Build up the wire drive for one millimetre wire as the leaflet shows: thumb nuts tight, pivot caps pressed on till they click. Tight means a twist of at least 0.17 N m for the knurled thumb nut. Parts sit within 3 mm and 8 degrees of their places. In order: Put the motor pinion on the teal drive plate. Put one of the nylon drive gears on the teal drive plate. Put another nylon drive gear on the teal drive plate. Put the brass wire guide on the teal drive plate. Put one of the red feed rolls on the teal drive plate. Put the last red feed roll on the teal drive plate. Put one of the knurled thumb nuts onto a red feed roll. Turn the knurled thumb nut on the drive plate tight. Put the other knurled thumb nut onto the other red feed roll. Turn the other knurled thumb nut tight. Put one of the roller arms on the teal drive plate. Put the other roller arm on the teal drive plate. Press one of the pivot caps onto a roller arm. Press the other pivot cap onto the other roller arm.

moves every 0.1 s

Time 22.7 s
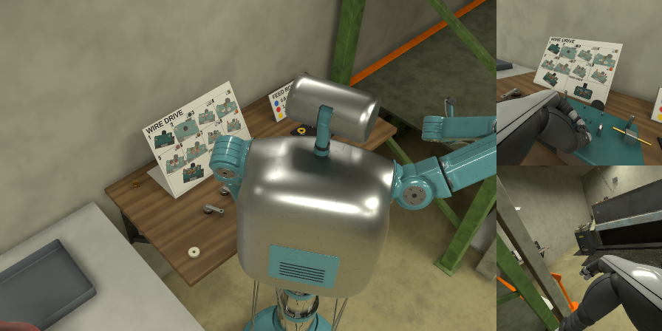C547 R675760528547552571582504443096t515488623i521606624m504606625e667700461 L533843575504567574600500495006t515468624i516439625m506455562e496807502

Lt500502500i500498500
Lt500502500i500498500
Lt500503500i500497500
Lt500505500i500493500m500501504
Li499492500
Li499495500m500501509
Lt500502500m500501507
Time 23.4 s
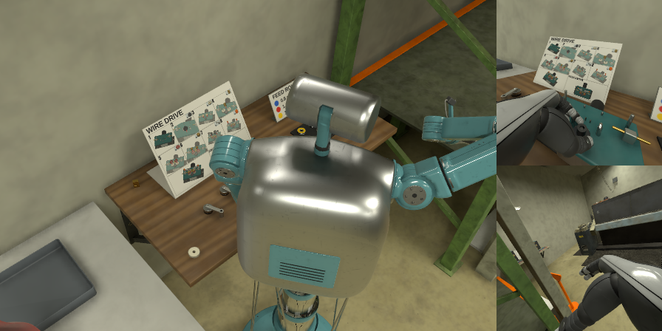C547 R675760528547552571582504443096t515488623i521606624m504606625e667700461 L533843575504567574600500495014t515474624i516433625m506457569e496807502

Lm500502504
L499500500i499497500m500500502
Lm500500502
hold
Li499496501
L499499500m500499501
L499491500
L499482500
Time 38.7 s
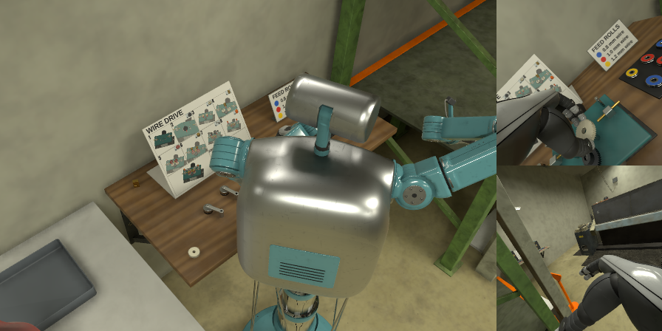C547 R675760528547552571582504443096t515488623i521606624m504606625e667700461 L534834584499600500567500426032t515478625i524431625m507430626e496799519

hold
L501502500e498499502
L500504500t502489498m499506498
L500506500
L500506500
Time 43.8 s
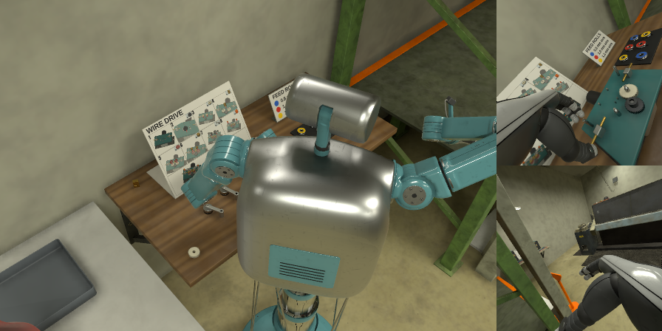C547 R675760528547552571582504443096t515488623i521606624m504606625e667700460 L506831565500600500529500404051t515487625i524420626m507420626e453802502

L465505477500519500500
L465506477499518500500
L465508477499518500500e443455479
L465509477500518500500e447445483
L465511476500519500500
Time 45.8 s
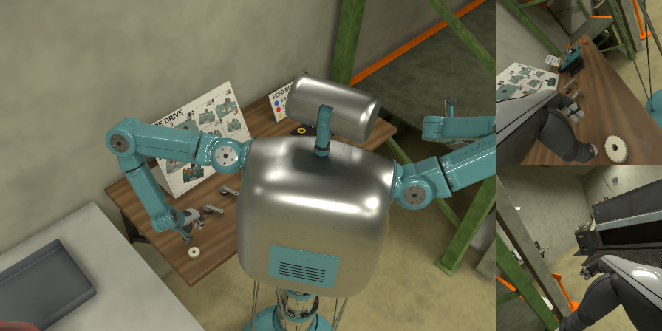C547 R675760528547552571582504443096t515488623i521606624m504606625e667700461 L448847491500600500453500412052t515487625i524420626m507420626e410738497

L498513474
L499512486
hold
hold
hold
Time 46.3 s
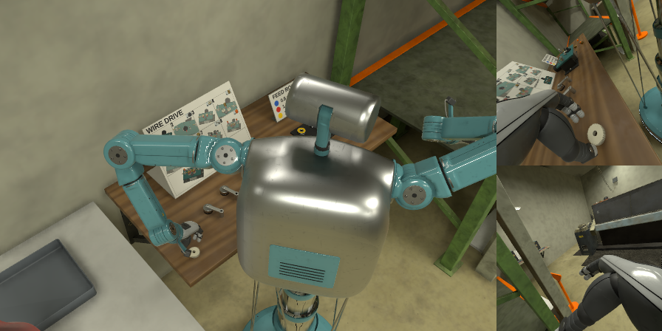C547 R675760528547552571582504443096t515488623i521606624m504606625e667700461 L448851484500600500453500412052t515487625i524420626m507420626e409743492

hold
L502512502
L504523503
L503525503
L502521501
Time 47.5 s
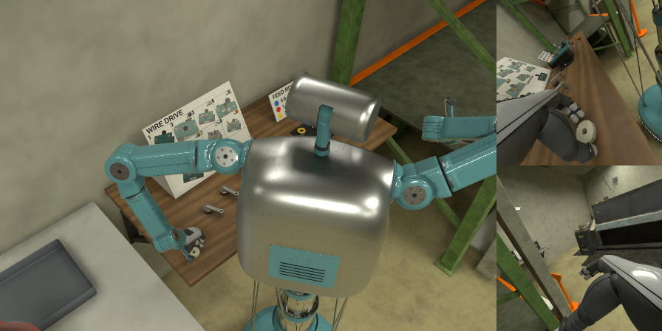C547 R675760528547552571582504443096t515488623i521606624m504606625e667700461 L449861485500600500453500412052t515487625i524420626m507420626e409751485

L500503500
L500504500500500499500
L500504499
L500500500500500500500
Lm500499500
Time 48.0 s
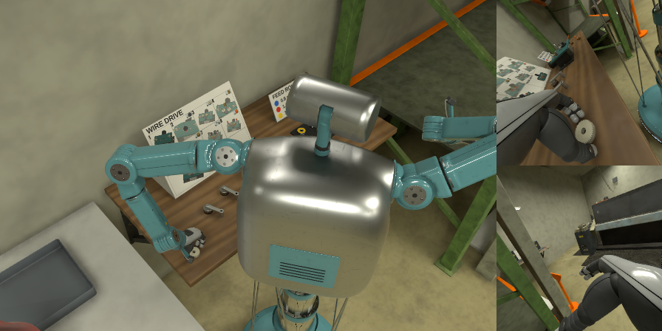C547 R675760528547552571582504443096t515488623i521606624m504606625e667700461 L449862485500600500453500412051t514487625i524420626m507420625e410751485

hold
hold
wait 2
L500500499t501495500i500505500m500505500
hold
Lt500495500i500505500m500505500
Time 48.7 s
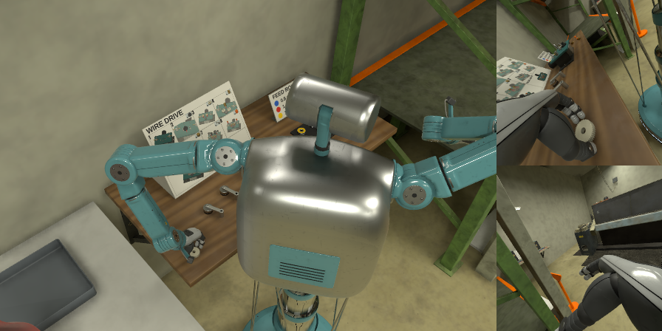C547 R675760528547552571582504443096t515488623i521606624m504606625e667700461 L449862485500600500453500412046t515484625i524424626m507423625e410751485

Lt500495500i500506500m500505500
Li500506500m500505500
Lt500495500i500506500m500505500
Lt500495500i500506500m500505500
Lt500498500i500506500m500505500
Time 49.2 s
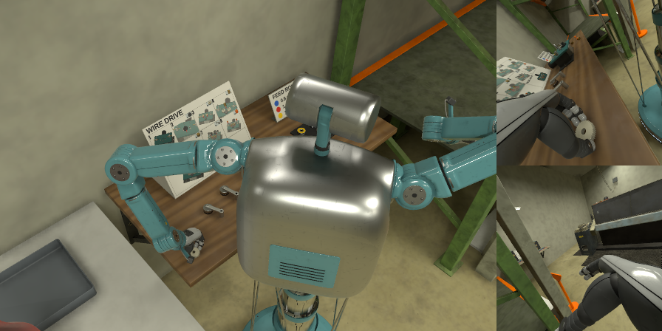C547 R675760528547552571582504443096t515488623i521606624m504606625e667700461 L449862485500600500453500412034t515480625i524431626m507429626e410751485

Lt500497499i499502499m500501499
Lt500492498i499502499m500502499
Lt501487497i499503498m500503498
Li499505499
Li499506499m499505499
hold
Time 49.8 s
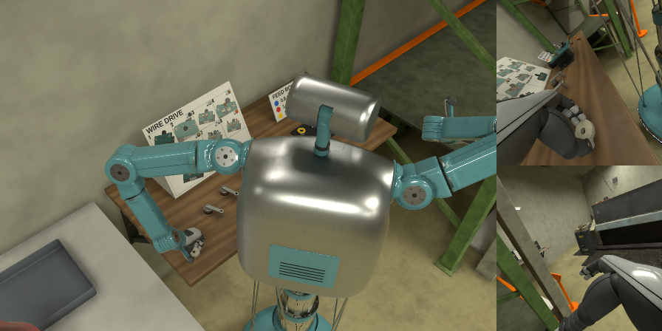C547 R675760528547552571582504443096t515488623i521606624m504606625e667700461 L449862485500600500453500412032t515478624i524431625m507429625e410751484

hold
L500488500499500500500m500506498
L500476503499499500500
L501472518500494500500
L502476534500487500500
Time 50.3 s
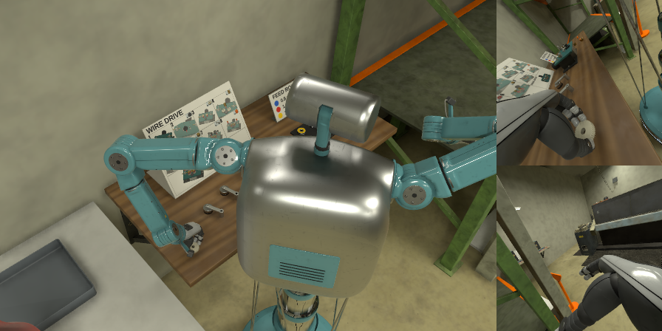C547 R675760528547552571582504443096t515488623i521606624m504606625e667700461 L449854488500600500456500410032t515478624i524432626m506430625e409745490

L502484543500483500500
L502492545500482500500
L503496544501481500500
L504497542501481500500
L506497539500481500500
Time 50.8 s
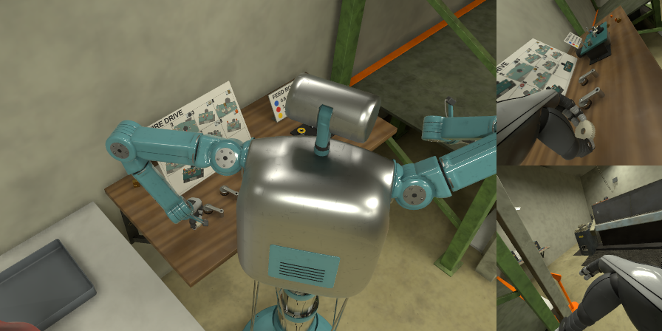C547 R675760528547552571582504443096t515488623i521606624m504606625e667700461 L450850510500600500487500401032t515478624i524432626m506430625e410740497

L509496537500482500500
L514494534501482500500
L517493532501481501500
L521492529500481501500
L525491527500481500500
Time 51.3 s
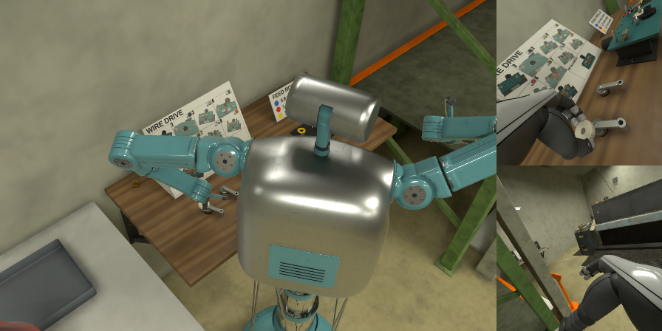C547 R675760528547552571582504443096t515488623i521606624m504606625e667700461 L457846528500600500521500402032t515478624i524432626m506430625e410748494

L528490524500481500500
L530489522500481500500
L533488522500482500500
L536487523500482500500t500490498
L539487525500482500500
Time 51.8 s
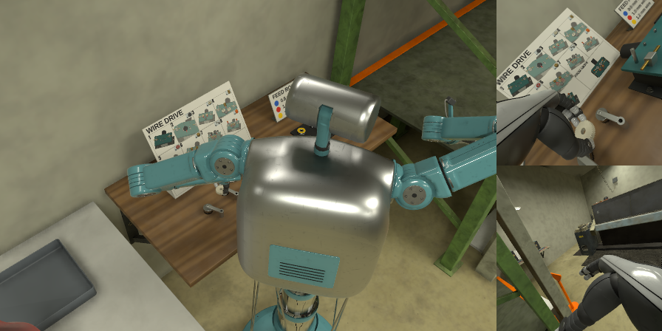C547 R675760528547552571582504443096t515488623i521606624m504606625e667700461 L473840541500600500553500415032t515478624i524432626m506430625e421777490

L542486527500483500500
L544485528500489501500
L544486528500494501500
L542488527501498500500e551523526
L541491526e559527507
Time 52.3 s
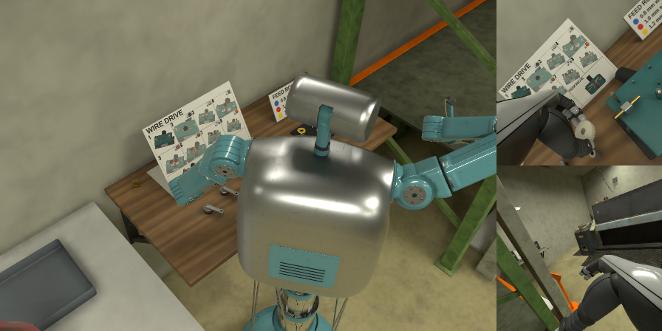C547 R675760528547552571582504443096t515488623i521606624m504606625e667700461 L495833556500600499567500426032t515478624i524432626m506430625e449799503

L541494526e563524502
L543497527e558512512
L543499528
L541502527
L533506522
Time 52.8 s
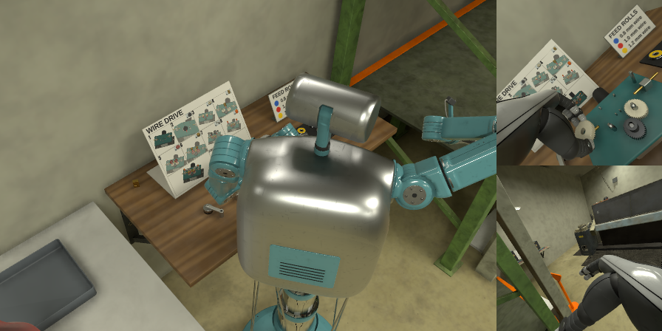C547 R675760528547552571582504443096t515488623i521606624m504606625e667700461 L517832570500600499567500426032t515478624i524432626m506430625e477805511

L524510515
L513509508
L505504503
hold
hold
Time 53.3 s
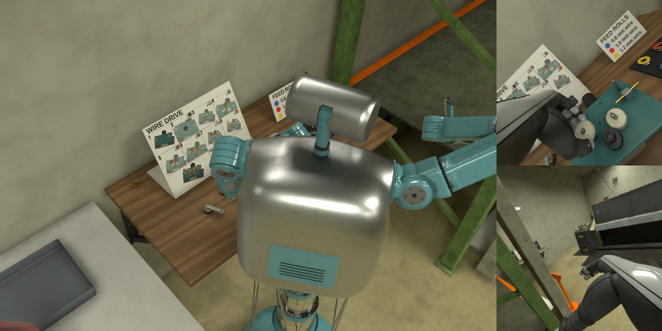C547 R675760528547552571582504443096t515488623i521606624m504606625e667700461 L524835575500600500567500426032t515478624i524432626m506430625e483804513

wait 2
L500501500
L500503500
L500504500
L500505500
L500506500
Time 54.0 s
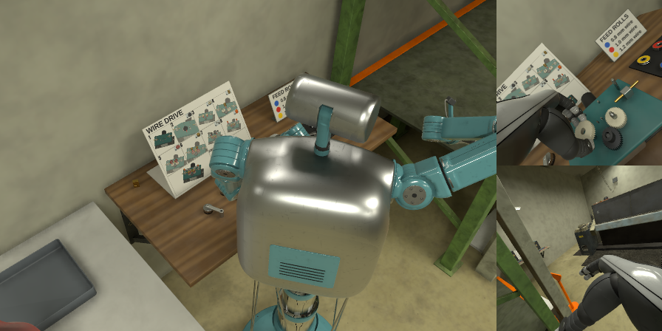C547 R675760528547552571582504443096t515488623i521606624m504606625e667700461 L524836575500600500567500426032t515478624i524432626m506430625e483804513

L500506500
L500506500
L500506500
L500506500
L500506500
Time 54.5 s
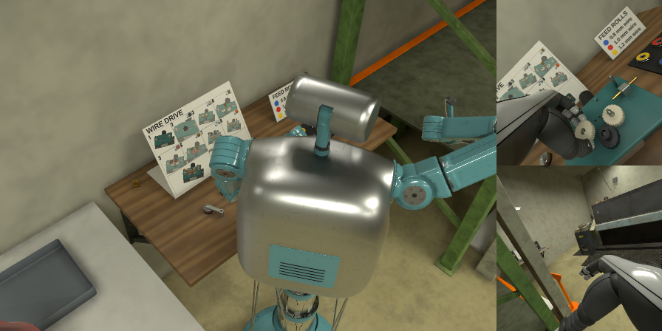C547 R675760528547552571582504443096t515488623i521606624m504606625e667700461 L524839575500600500567500426032t515478624i524432626m506430625e483804512

L500506500
L500506500
L500506500t499490498
L500505500
L500505500
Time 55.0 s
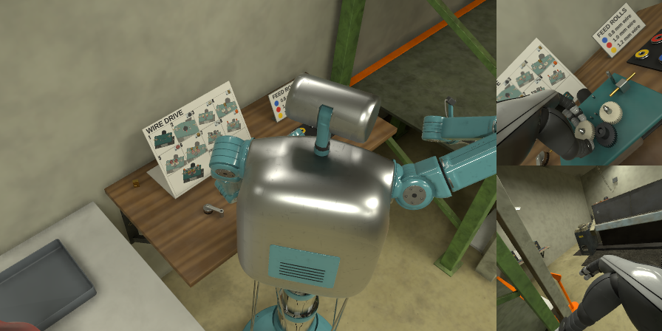C547 R675760528547552571582504443096t515488623i521606624m504606625e667700461 L524843575500600500567500426032t514478624i524432626m506430625e483805511

L500506500
L500506500
L500505500
hold
Lt502489499m500505499
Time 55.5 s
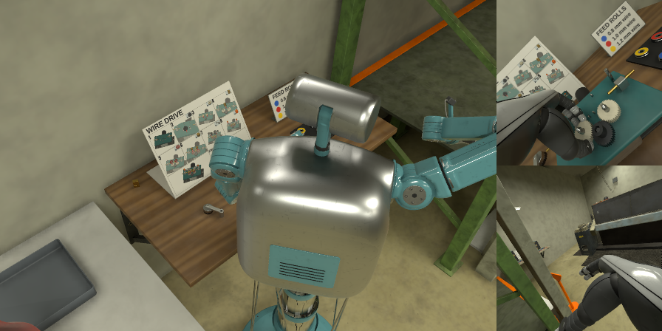C547 R675760528547552571582504443096t515488623i521606624m504606625e667700461 L524845575500600500567500426032t513479624i523432625m506430625e483805510

L500500500
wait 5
Lt501495499i500503499m500503499
Lt500499500i500501500m500501500
Lt500501500i500499500m500499500
Lt500501500i500498500m500498500
Lt500502500i500497500m500497500
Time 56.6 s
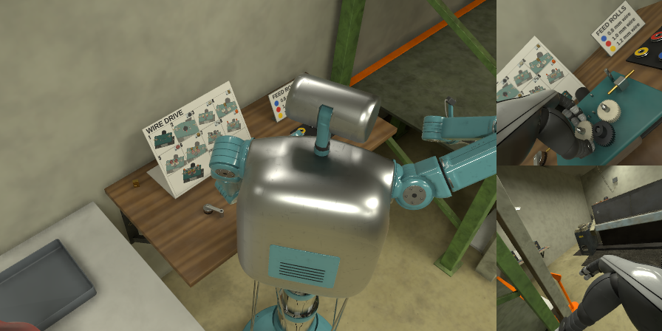C547 R675760528547552571582504443096t515488623i521606624m504606625e667700461 L524845575500600500567500426035t514480625i524431626m506429626e483805510

Lt500503500i500497500m500497500
Lt501506500i500493500m500494500
Lm500496500
hold
Lt501501500
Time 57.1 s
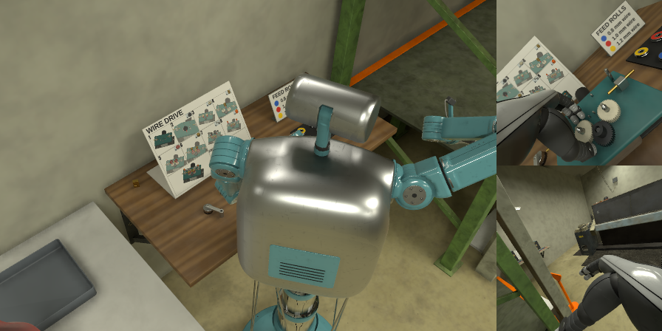C547 R675760528547552571582504443096t515488623i521606624m504606625e667700461 L524845575500600500567500426047t515486625i524423626m506423625e483805510

Lt500499500
hold
Lt500498500
Lm501499500
hold
L500499500
L500489499
L500478500t500499500
L500471500m499500500
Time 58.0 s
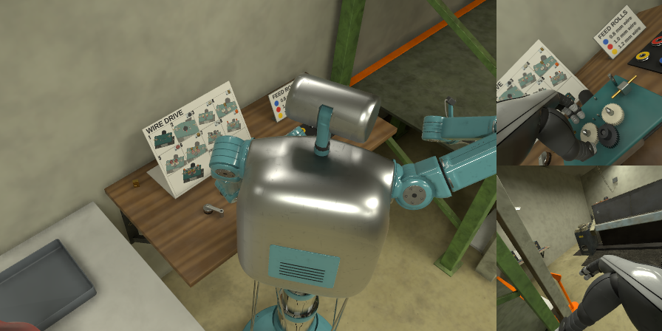C547 R675760528547552571582504443096t515488623i521606624m504606625e667700461 L524840575500600500567500426046t515484625i524423626m507423625e483805511

L500471500
L500481500500500501500
hold
L501499500
hold
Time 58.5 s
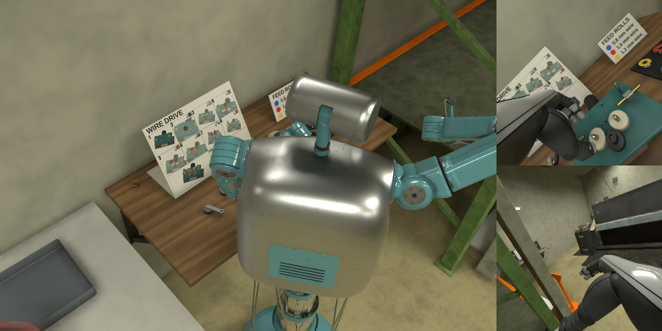C547 R675760528547552571582504443096t515488623i521606624m504606625e667700461 L524832575499600500567500426045t515483625i524423626m506423625e484803513

L500500500
L494499497t500495500i500505500m500505500
L483497491500501499500
L471497484501503499500t500494500i500506500m500505500
L459499478501504499500t500495500i500505500m500505500e454504480
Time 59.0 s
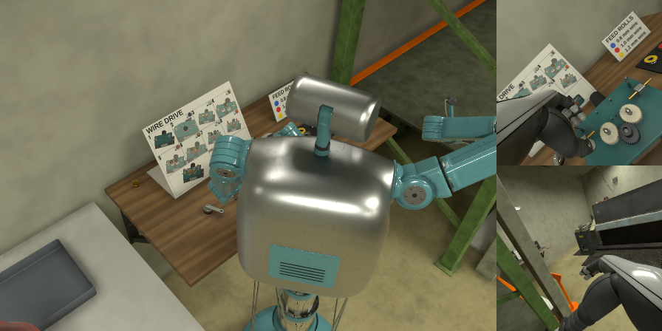C547 R675760528547552571582504443096t515488623i521606624m504606625e667700461 L515831570501600501565501424035t515478625i524429626m506428625e477805510

L453500475500505500500t500497499i500502499m500502499
L451502474500506500500t500493498i500504499m500504499
L451504473500506499500t500499500i500501500m500501500
L451506473501507499500t500496499i500502500m500502500
L451507473501507499500t500494499i499503499m500503499
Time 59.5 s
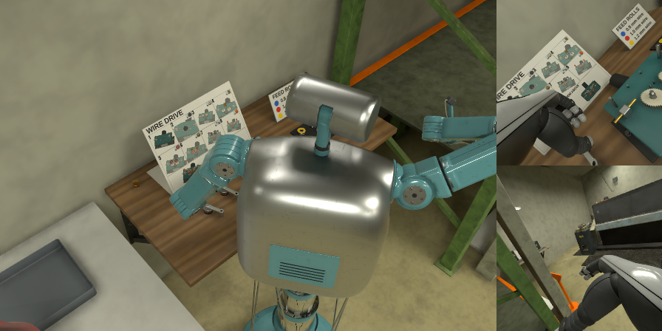C547 R675760528547552571582504443096t515488623i521606624m504606625e667700461 L490833555502600503555501417026t515473624i524432625m506431625e448802492

L451509474500507499500t500500501i499500500m501500500e439464463
L451510474500507499500t500503501i500499501e441453466
L452511474501507499500m500499501e445444468
L454510474501507499500e452438474
L457509476500507499500e461435485
